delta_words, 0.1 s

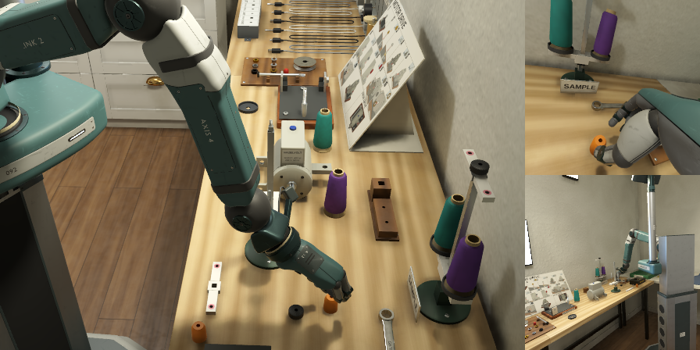R 123 789 711, 24 93 29, 76 0 -65, 23, tips 15 20 124, 15 73 125, 6 44 74. Base. Camera 848, 0 60 80, 100 0 0

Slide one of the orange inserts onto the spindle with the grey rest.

R right 2 down 18 away 2 close 1t500500500i500500500m500500500 B500500500
